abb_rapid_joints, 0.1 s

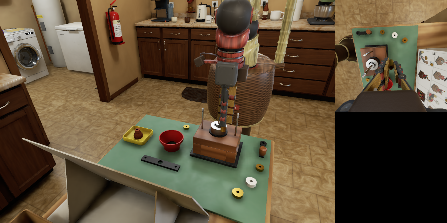R joints -1 28 21 71 0 60 -86, 719 15 1052, 1 0 -100, 100 -5 1, 14. Torso joints 254. Camera 1267 78 1399, -79 -35 -51, -38 93 -5
MoveAbsJ [-1.1,27.8,20.7,71.0,0.3,59.8,-86.1], vmax, fine, tool0;
g_MoveTo 13.6;
Set_torso [254.4];

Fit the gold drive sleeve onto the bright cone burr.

MoveAbsJ [-0.2,21.0,21.0,76.1,0.2,61.7,-87.0], vmax, fine, tool0;
g_MoveTo 8.1;
